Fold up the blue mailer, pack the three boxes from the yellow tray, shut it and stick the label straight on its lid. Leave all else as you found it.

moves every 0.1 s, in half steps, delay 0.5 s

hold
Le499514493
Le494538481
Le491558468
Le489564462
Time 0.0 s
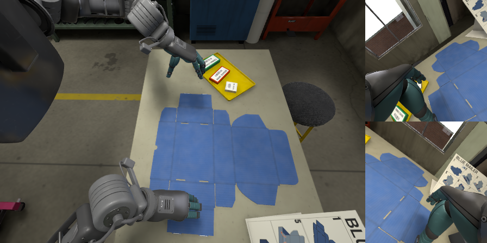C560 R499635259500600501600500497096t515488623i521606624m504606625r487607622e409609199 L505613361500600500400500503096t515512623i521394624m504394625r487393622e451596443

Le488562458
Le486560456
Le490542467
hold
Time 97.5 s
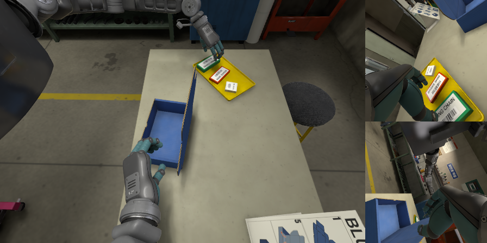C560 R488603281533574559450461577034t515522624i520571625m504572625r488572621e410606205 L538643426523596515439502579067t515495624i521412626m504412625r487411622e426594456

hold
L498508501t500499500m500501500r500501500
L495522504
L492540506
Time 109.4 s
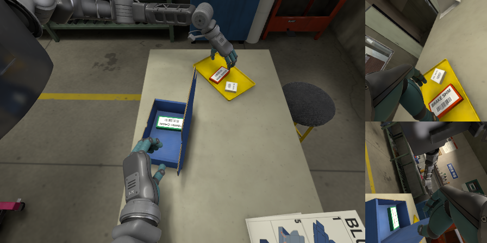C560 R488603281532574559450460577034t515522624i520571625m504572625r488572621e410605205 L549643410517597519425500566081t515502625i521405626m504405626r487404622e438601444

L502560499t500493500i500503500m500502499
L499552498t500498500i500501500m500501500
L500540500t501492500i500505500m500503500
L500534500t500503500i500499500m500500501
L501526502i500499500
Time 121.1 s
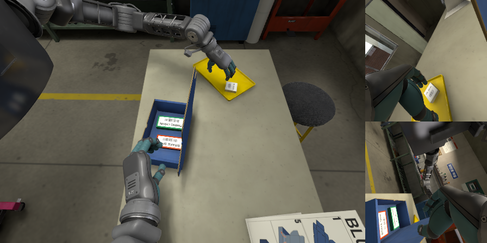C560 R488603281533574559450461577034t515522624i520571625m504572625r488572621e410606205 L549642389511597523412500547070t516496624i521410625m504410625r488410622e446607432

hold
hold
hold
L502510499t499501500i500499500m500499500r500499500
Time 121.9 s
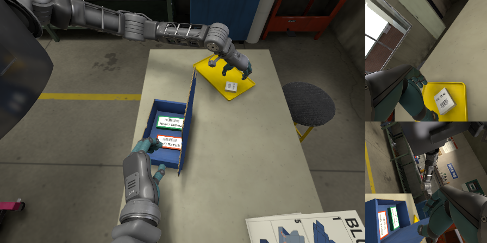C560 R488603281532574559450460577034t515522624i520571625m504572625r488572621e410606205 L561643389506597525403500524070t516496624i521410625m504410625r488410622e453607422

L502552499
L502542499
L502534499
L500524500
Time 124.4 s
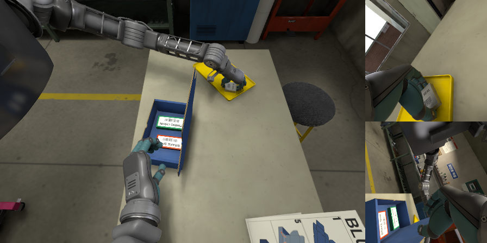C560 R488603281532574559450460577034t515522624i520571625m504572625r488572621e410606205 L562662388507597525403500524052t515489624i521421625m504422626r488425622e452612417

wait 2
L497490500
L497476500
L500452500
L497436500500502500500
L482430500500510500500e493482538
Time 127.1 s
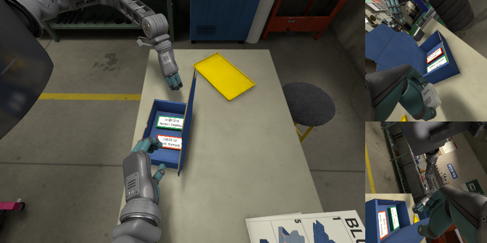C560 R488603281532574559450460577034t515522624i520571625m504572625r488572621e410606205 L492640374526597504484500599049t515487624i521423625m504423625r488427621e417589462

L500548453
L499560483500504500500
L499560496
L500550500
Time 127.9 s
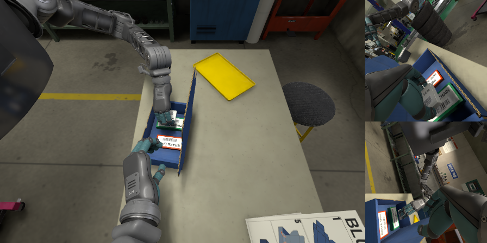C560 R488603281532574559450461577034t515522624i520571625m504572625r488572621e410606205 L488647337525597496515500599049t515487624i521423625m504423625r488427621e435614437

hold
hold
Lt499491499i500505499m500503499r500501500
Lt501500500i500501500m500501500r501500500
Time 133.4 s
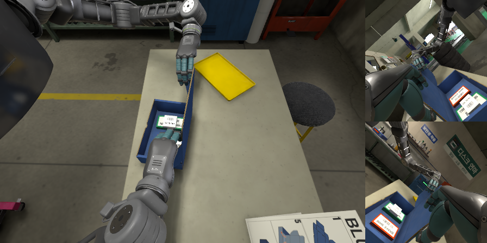C560 R495612291520585549511448585059t514508625i521582626m504582625r487582622e408609206 L505612355502585447519552583059t513492624i521418625m504418625r488419621e436607442

R498500507546500495500t499483501 L495500491457500511500t500507501
R500500506527500495500t500492500 L496500495473500505500t500503500
Rt501497499 Lt501499500
R503500500t501499499 L502500499
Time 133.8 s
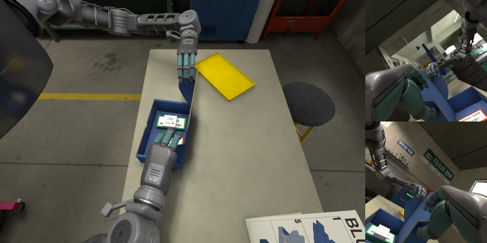C560 R494610294520565574519424562032t516525623i520570624m504575624r487577622e401620212 L503610353494565424503576565043t515482624i521426625m504422624r488423621e430616439

Rt501501500 Lt501496500
Rt500503500
R500500500t500504500 L500500500t501495500
R500500503509500498500t500504500 L499500498493500501500t501495500
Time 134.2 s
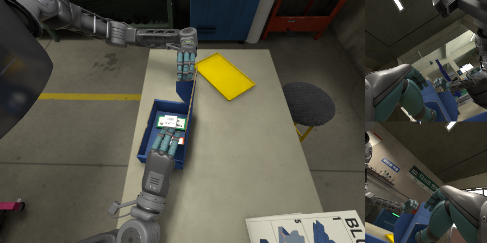C560 R493609295521544587518411541059t514508625i521581625m504582625r487582622e397628220 L502609351490545411497589545058t514491625i521418625m504419625r487418621e427622434

R500500506520498496500t500505500 L497500497479502503500t501494500
R495502494525498495500 L498502507474502504500
R492502472519498497500t500506500 L501502528481502503500t501494500
R495500457508502506500 L509500542495498507500t501494500e493506495
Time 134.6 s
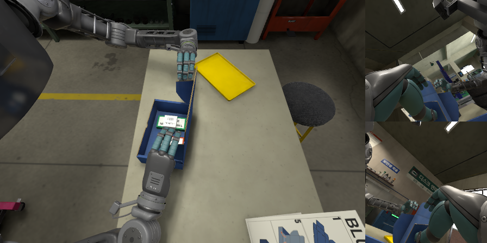C560 R493609295521544587518411541060t515507624i521582625m504582625r487582622e397628220 L502609351490544411497590544058t515491624i521418625m504419625r487418621e426622433

R503498458497506518500t501505501 L518500543509494516500e494496508
R512500468493510532500 L522500526516490528500e494486524
R520502480491514542500 L523502512521486537500
R523504491491518547500t501501500 L525502502525482542500t500500499
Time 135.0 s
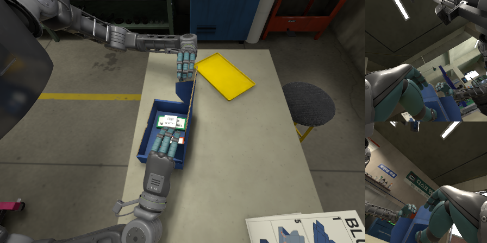C560 R493609295521535591516407532058t515509624i521582625m504582625r487582622e396631225 L502609352489534407496594535056t515490624i521418625m504419625r487418621e425626430

R525502495491520547500t501500500e499452440 L526502499524482543500
R526502494491520547500t500499500e506442437 L527502498524480543500t500503500
R526502494491518547500t500498500e515432437 L527502498524480543500
R523502493492516543500 L526500499521482537500
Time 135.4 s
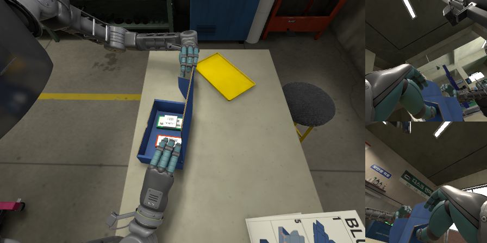C560 R494609287520537591531410530053t515514625i521582625m504582625r487582622e393628218 L506609359489537408482590539051t516485624i521418625m504419625r487418621e424624434

R519502494494514536500t500498500 L521502500516486531500t500501500
R512502495495510525500 L513502500513490521500
R506500498 L506502500
hold
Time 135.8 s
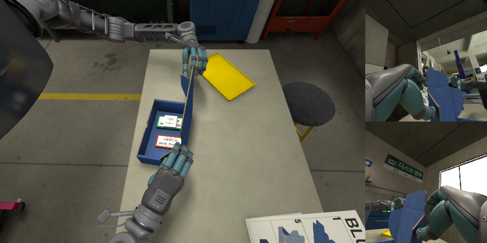C560 R499610285517549585562427530053t515514625i521582625m504582625r487582622e394617206 L511611359487549414451572549052t515486624i521418625m504419625r487418621e424616443

L500500500
hold
hold
L500500497500502500500
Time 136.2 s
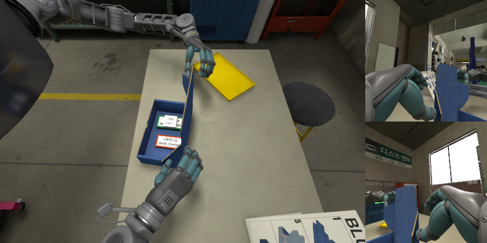C560 R502611284512556582578443527055t515512625i521582625m504582625r487582622e396608201 L514611359484556418435557551054t515488624i521418625m504419625r487418621e426610446

R498504510496496498500 L494506484503506497500
R494510524493492495500 L486510468503508495500
R491516539500494487500 L479518457497506487500
R488524547507500478500 L474522457486500480500
R477530544514502467500t500500499 L464528467477498473500e454558468
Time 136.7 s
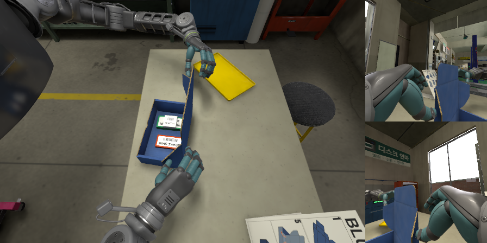C560 R502611284512556582579444527055t515512625i521582625m504582625r487582622e397608200 L514611359484556419435556551054t515488624i521418625m504419625r487418621e426610447

R465530533515500459500 L455532481473500465500
R454532520511492451500 L449534496475506458500
R449534512507488449500t501500500e447574577 L447538503478514456500t501500501
R450538506503482448500 L450538506483518452500t501501501
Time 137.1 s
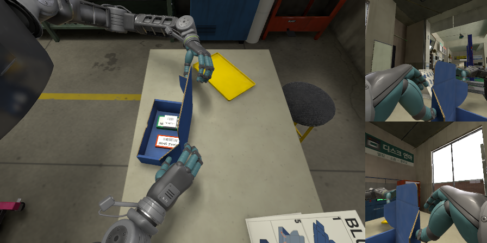C560 R501613289513556582574440530055t515512625i521582625m504582625r487582622e397613204 L512613353484557419440560553054t515488624i521418625m504419625r487418621e425615443

R457540505498480449500 L457540505485522452500t501502501
R469536503494476450500t501499501 L467538504491524450500
R477530501488476452500 L478532505497526450500t500504500i500501500e527504477
R486522496481474453500i500498500 L487524506504526449500t499505500
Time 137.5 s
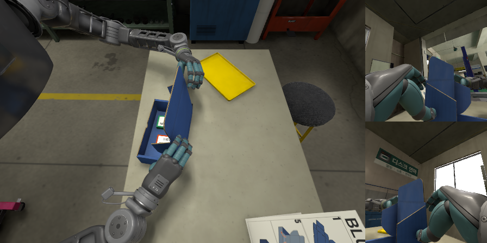C560 R495618295525544586553419526055t514512624i521582625m504582625r487582622e386630219 L503618350495544411459581542053t514487624i521418625m504419625r487418621e415627435

R490520498475476455500 L492520506508524451500t497505500
R492516497478478461500 L494518502509522458500t496504500i500504500
R493514495483482470500i500496500 L494514502507518468500
Rt499501500e518490490 L495510504504510480500t499499499i500507500
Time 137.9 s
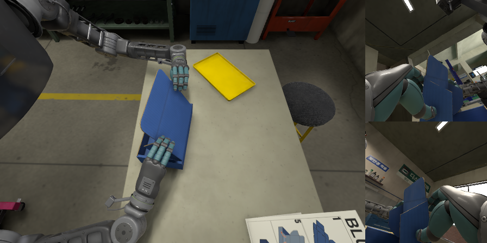C560 R486625296527537589519408533056t516512624i521583625m504582625r487582622e386635228 L495625352495538407494592538052t517485625i521417625m504419625r487418621e415631428

R499504498495496494500i500494500
Lt501498500i500508500
Ri500494500 Li500509500
Ri500494500 Li500509500
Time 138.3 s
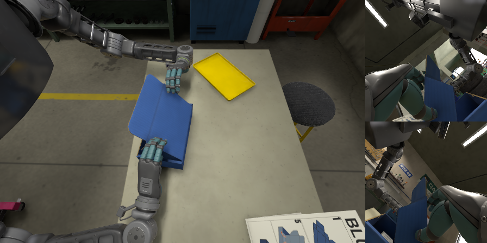C560 R485628296526542587490412546058t516511625i521585625m504582625r487582622e391634227 L494628352494542409525588539058t515490625i521414625m504419625r487418621e421630426

R484494503494498502500i500494499 L494506502507498499500i500510500
R462480508484496506500i500494499 L485512507519496494500
R434464515471496512500 L473524512528492492500i500509500
R410452521460494515500 L465538514533490490500
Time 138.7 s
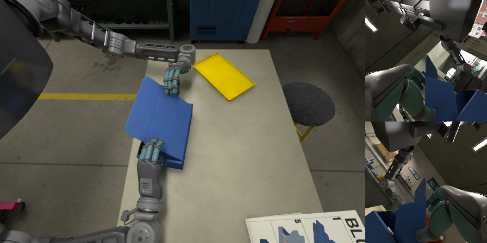C560 R484630295525544586481415549056t515512625i521584626m504582625r487582622e393632226 L493629353494544410534585539057t515489624i521415625m504419625r487418621e423629426

R401452535462498520500i500503501 L464544513530490493500i501509499e456484548
R404462553471504525500i500504501 L471542512523494496500
R415482570478514529500e477462454 L481532508514496498500i501509499
R428504579479524531500i500502500 L491518508
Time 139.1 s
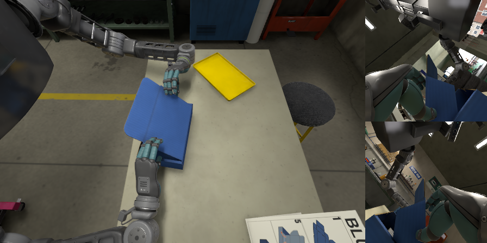C560 R481628296523549584482417553053t515512625i521578625m504582625r487582622e392631223 L493630353495548412535583544055t515488625i521417626m504419625r487418621e421629428

R444526579476530531500
R460544576473532531500 Li501507499
R475554569474530525500 L505494503
R484558555479522518500e522528532 L521474503501500502500
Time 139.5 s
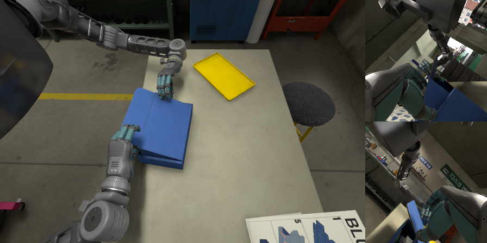C560 R463620302514570569492431572054t515512625i521580626m504582625r487582622e385623210 L486638356503564423536571560055t515488625i521418626m504419625r487418621e414626436

R491552536485514510500 L541460496508500506500i500496501
R499534514 L565462484521498516500i499493501
R503514503 L580476471534496524500
R505508496502500499500 L589492463543496529500
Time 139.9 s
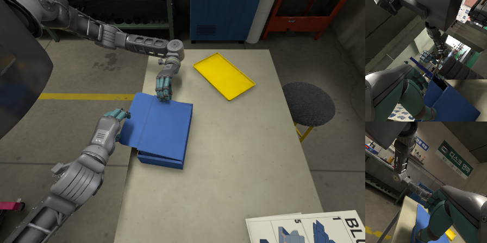C560 R451625317509584554520445581055t514512625i521582626m504582625r487582622e386618206 L485641356504566425536569563052t515488625i521423625m504419625r487418621e412626437

R505508496504498499500m500499500 L590502460546496532500
R503512495506498498500 L588508459548496535500i500499500
R505514496506498498500 L587510457548494532500
R503518497507498499500 L582512451546494529500
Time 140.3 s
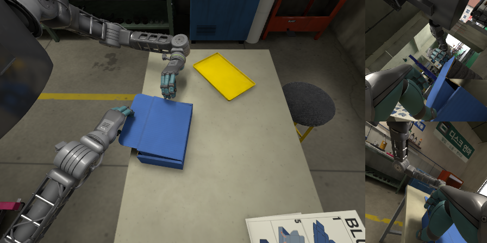C560 R449635325507590544533456584055t515512625i521582626m504582625r487582622e388623211 L492635355501571429532567567053t515488625i522422625m504419625r487418621e421623436

R503518497507498499500m500498500 L563518438539496524500
R503518495507498499500 L527532411526498518500
R502514496506500498500 L493544390512498508500
R502512496506500498500m499497500 L472554377504500502500e504518436
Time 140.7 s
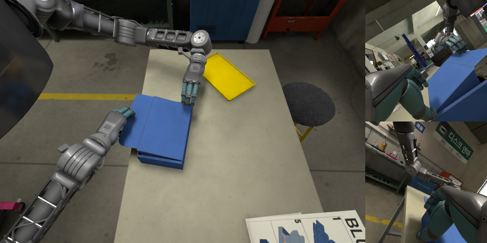C560 R449636324508588546532454583055t515512625i521582626m504583625r487582622e387622210 L509636349485588454518548586054t515488625i521419625m504419625r487418621e443615426

R502510499 L465550388e496522449
R503508497503498500500 L463540416e488524471
R503504500502494496500t500499499 L465526453
R504502499501486489500t499499499 L470516483
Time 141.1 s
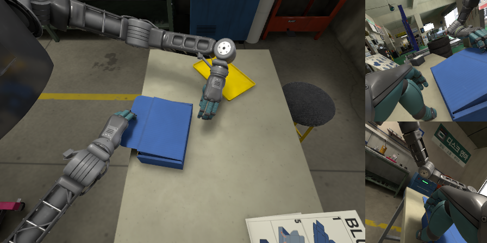C560 R450639324508586551530449581055t515512625i521582626m504583625r487582622e385622209 L521639337470593479510525596055t515488625i521418625m504419625r487418621e460605407

R507498499500476479500 L479508497
R513496497499466472500
R519492494499458464500t496499500m501501500 L498500501
R526492494493456458500t493500500
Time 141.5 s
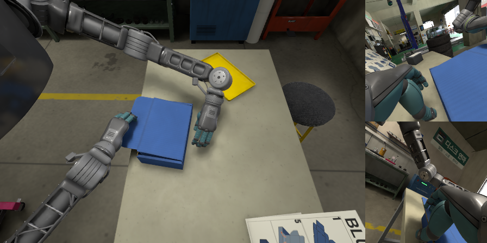C560 R450641323509584554529446579055t516512625i521582626m504582626r487582622e384622209 L513649314469593481510523597055t515488625i521418625m504419625r487418621e459610396

R535492494489458457500t490500500
R546494495485464455500t488500500m500501500 Lt504500500
R554496493485468455500t487499500
R557502493488474458500t486499499 Lt505500500i505500500
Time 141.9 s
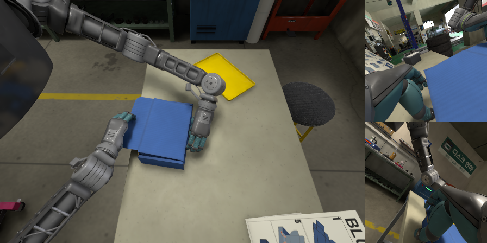C560 R451641323512583555507444583055t521511624i521582626m503580625r487582622e388621209 L510651313470593480509523597055t514489624i519419625m504419625r487418621e458612398

R550510494490482467500 Lt504499500i504500500
R536522496495490478500 Lt504499500i504500500
R520530499 Li504500500
R507532499t500499500
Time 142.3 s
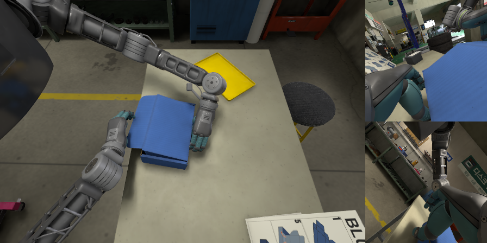C560 R455639322521583552476453585055t521512624i521582626m504581625r487582622e394621210 L511651313470593480508523597055t512488624i517418625m504418625r487418621e458612398

R501524502500498500500t502500500 Li502500500
R498512501t503500501
Rt504500501
Rt505500501 Li500500501
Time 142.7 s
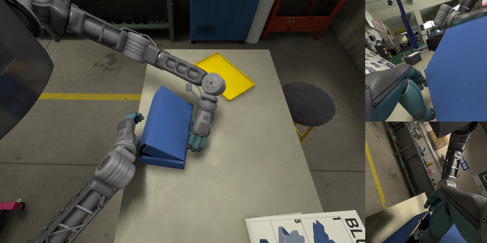C560 R466642320535580549456467584055t508512624i521582626m504582625r487582622e400621213 L510651313470593480509523597055t516488624i522418625m504418625r487418621e457612398

Rt504500500 Lt500499500i499500500
Lt500503500i499497500m500496500r500496500
L504494502500498500500t500508500i499493499m500493500r500493500
L511486504t500509500i499492500r500494500
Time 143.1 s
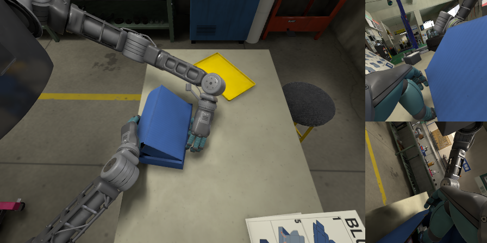C560 R466646320535580549455468583056t510511624i521582626m504582625r487582622e400622214 L510651313470593480509523597055t517488624i523418625m504418625r487418621e457612398

L516460515t500508500
L517434530500498500500t499502500i499499500
L511416543500494503500t499499500
L503414550500486506500t499498500i500502500
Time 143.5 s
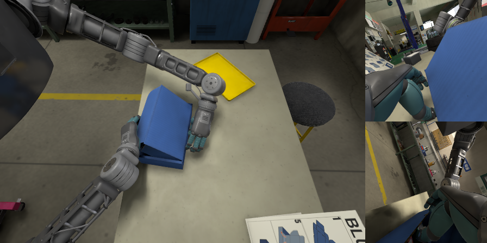C560 R466646320535580549455468583055t515512624i521582626m504582625r487582622e400622214 L510651313470593480510523597057t516489624i522417625m504417625r487416621e457612398

L487426550496474511500
L475440548495462515500t500499500
L465452545496456520500e450514587
L464454544494454521500e446508588
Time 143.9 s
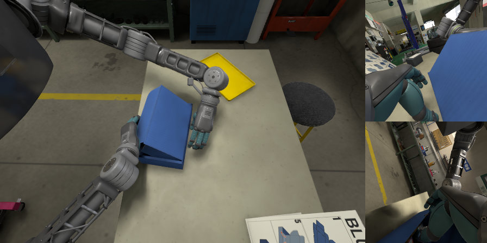C560 R466646320535580549455468583056t515511624i521582626m504582625r487582622e400622214 L512642317470593480508523597070t516497624i521411625m504412625r487411621e459609402

L464456544494452521500
L463456542494452521500
L454462539494452521500
L443468535493452519500
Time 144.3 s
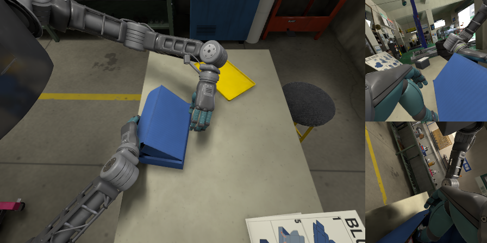C560 R466646320535580549455468584056t515511624i521582626m504582625r487582622e400622214 L510629325468591473491525596068t515495624i521412625m504412625r487411621e455610412

L429478531494452521500
L421482528494452521500
L424490522494458518500
L432498516495464515500
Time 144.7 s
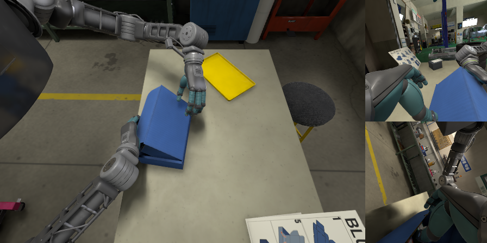C560 R466646320535580549455468584056t515511624i521582626m504582625r487582622e400622214 L503620334467585460456524587068t515495624i521412625m504412625r487411621e444611430

L454516505496476511500
L475532495
L492542488503502500500
L498540486505508496500
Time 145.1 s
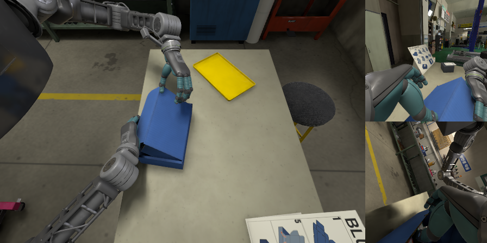C560 R466646320535580549455468583056t515511624i521582626m504582625r487582622e400622214 L489614341473579444424518563067t515494624i521412625m504412625r487411621e425605451

L501530486509518489500
L501522486513526484500
L502516487512532474500
L501518489508532467500
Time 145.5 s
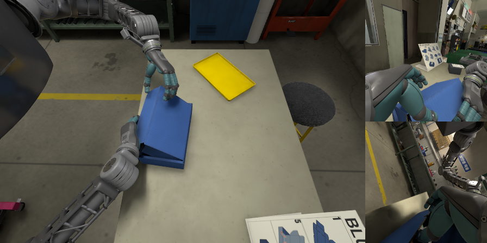C560 R466646320535580550455468583056t515511624i521582626m504582625r487582622e400622214 L481617342477576439415515551067t515495624i521412625m504412625r487411621e418602455

R500498500t500501500 L497522490504526465500t496498500
L495526491501520465500t493497500
L495522494500514469500t492495500
L496520495501508473500t491493500
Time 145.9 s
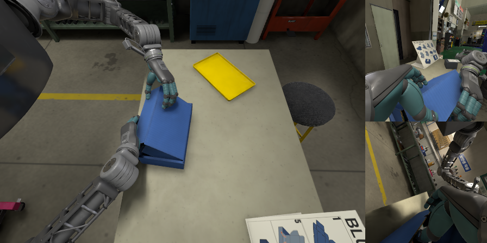C560 R466646320535580549455468583056t515511624i521582626m504582625r487583622e400622214 L480623339475581446422517561068t517495624i521412625m504412625r487411621e421605452

L497516497t490493500
Lt491494500
Lt492496500
hold
